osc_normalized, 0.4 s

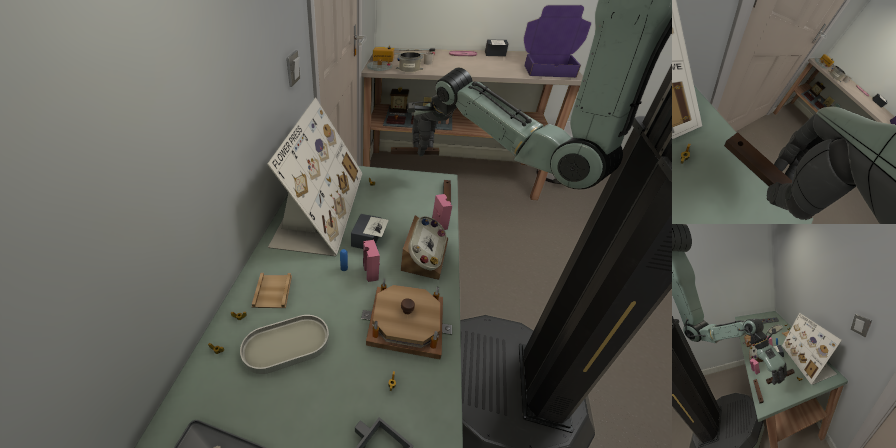R 398 -271 134, 5 0 -100, 36 -93 2, 16, tips 20 36 149, 26 72 150, 5 69 150, -16 65 145. Base. Camera 299 803 677, 27 -73 -62, -95 -31 -4

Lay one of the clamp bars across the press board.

[0.177, 0.402, 0.108, 0.001, -0.003, 0.466, 0.98, -0.008, 0.003, -0.001, 0.000, 0.000, 0.000, 0.000, 0.000, 0.000, 0.000, 0.000, 0.000, 0.000, 0.000, 0.000]
